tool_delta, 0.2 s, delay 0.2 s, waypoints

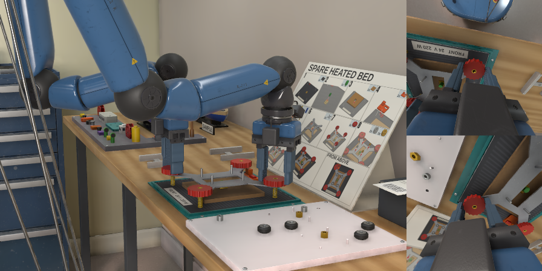R 156 362 1303, 0 100 0, -89 -1 45, 49. L -72 363 1402, 0 100 0, -37 0 93, 49. Base. Camera 405, 0 20 98, 100 0 0

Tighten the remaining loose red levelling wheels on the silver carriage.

R500500502500500541512 L500500499500500541512 B500500500
